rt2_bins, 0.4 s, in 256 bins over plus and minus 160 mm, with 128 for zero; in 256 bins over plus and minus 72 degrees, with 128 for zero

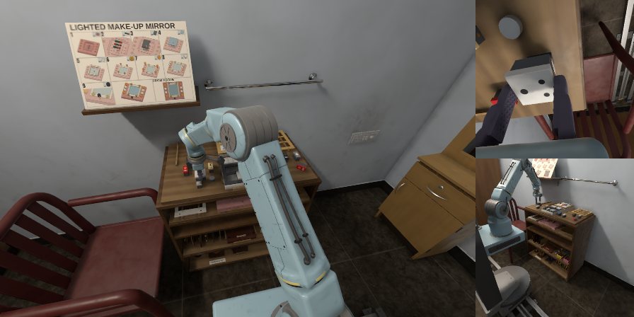R 595 220 885, 1 0 -100, -100 -1 -1, 44. Base. Head -11 40. Camera 24 169 1437, 76 -14 -64, -19 -98 0

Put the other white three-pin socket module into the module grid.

0 124 57 133 128 128 128 132 128 128 128 128 128
